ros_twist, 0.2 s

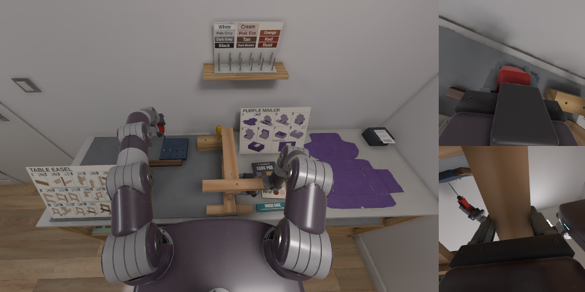R 358 -56 156, -2 100 0, -100 -2 6, 70. L 733 341 206, 55 12 -83, 22 -98 0, 46. Base. Head -1 53. Camera 18 -2 925, 60 -1 -80, -2 -100 0

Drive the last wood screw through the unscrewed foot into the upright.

right_twist: {linear: {x: 0.000, y: 0.000, z: 0.000}, angular: {x: 0.00, y: 0.00, z: 0.00}}
right_gripper: {position: 0.060}
left_twist: {linear: {x: -0.009, y: -0.006, z: -0.003}, angular: {x: 0.00, y: 0.00, z: 0.00}}
left_gripper: {position: 0.036}
cmd_vel: {linear: {x: 0.000, y: 0.000}, angular: {z: 0.00}}
head: {pan: 0.00, tilt: 0.00}
